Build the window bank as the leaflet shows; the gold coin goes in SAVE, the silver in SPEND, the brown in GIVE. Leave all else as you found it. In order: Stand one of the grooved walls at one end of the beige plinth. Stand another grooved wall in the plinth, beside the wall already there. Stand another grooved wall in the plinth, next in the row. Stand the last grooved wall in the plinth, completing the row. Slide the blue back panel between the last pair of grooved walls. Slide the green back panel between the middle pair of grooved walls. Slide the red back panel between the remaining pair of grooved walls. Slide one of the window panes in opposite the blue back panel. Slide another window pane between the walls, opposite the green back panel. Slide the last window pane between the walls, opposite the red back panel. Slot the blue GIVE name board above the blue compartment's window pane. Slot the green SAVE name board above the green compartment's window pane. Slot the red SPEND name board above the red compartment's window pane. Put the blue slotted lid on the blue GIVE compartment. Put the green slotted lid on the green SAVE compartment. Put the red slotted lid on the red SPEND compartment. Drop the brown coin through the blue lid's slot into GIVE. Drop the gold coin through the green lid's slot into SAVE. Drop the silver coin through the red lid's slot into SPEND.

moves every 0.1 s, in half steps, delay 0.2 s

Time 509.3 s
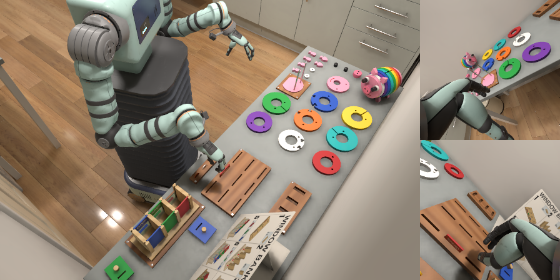C555 R501728384499600499576500435016t513525604i518553605m504553606e412707401 L525721511500600500404500528081t513510603i518411604m503410605e445710547

R513570514e496496491
R501554502
R496534499
R496516499
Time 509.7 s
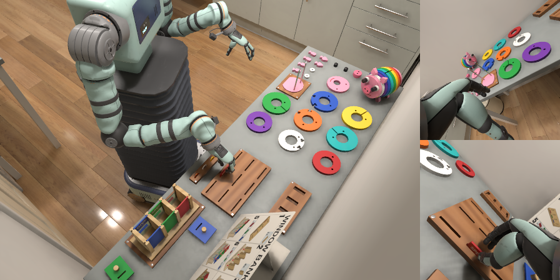C555 R508743389499600500577500437016t513525604i518553605m504553606e416708402 L525721511500600500404500528081t513510603i518411604m503410605e445710547

hold
hold
hold
hold
hold
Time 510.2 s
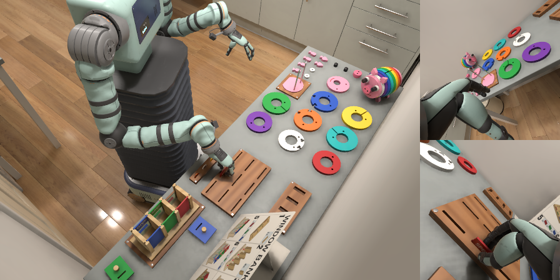C555 R507747389500600500577500437016t513525604i518553605m504553606e415708401 L525721511500600500404500528081t513510603i518411604m503410605e445710547

R496496499
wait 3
R500500502t500504500i500495500m500494499
hold
R500500500t500504500i500494500m500494500
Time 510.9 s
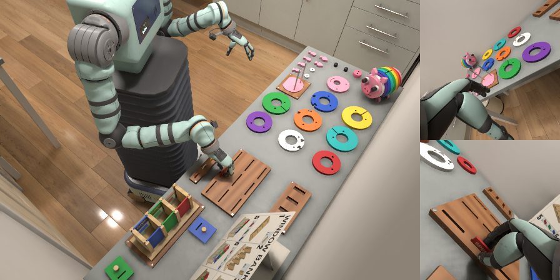C555 R507747389500600500577500437016t513525604i518553605m504553606e414708401 L525721511500600500404500528081t513510603i518411604m503410605e445710547

R500498500t500504500i500494500m500495500
Rt500504500i500494500m500495500
Rt500504500i500495499m500495499
Rt500504500i500498499m500500499
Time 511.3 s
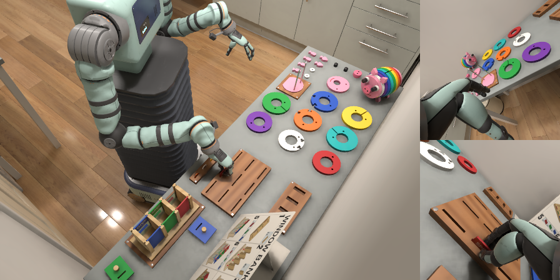C555 R507747389500600500577500437005t513529604i518547606m504547605e415708401 L525721511500600500404500528081t513510603i518411604m503410605e445710547

Rt500503499i499496499m500499499
Rt500507497i499493497m500497498
Rt501509497i499491497
Rt501508497i499492497
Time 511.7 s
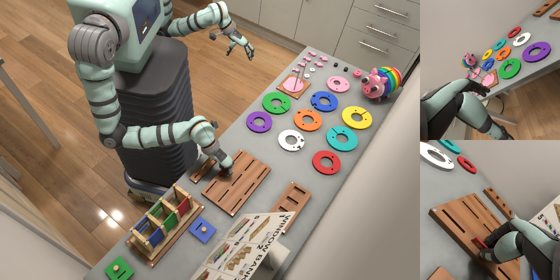C555 R507747389500600500577500437001t513531605i518545606m504546605e415708401 L525721511500600500404500528081t513510603i518411604m503410605e445710547

R498494501
R498476501
R496456499
R485436492
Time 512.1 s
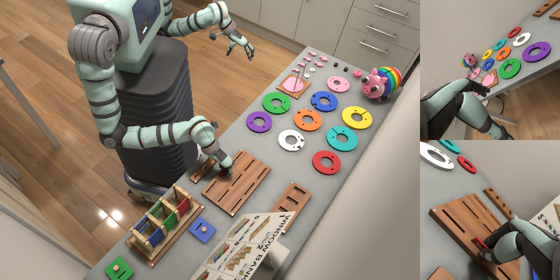C555 R507747389500600500577500437000t513532604i518544606m504545605e415708401 L525721511500600500404500528081t513510603i518411604m503410605e445710547

R473424483
R454428468e469494484
R435436455499500498500
R424446448
